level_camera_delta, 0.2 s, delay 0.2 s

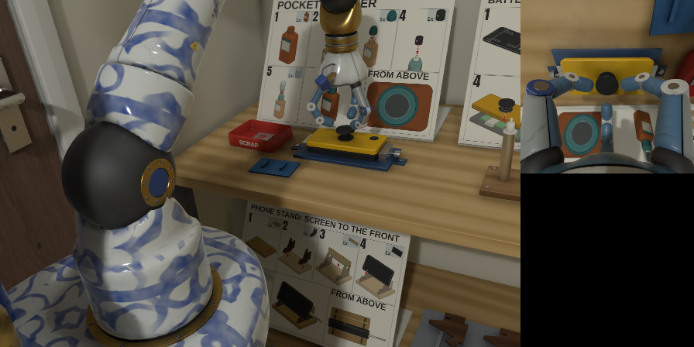R 124 390 906, 0 100 0, -48 0 87, 43, tips 0 -30 132, 26 14 133, -26 14 133. Camera 459, -5 47 88, 99 12 0

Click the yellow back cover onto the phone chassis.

R487438478500500500536t500482514i515509513m484510513
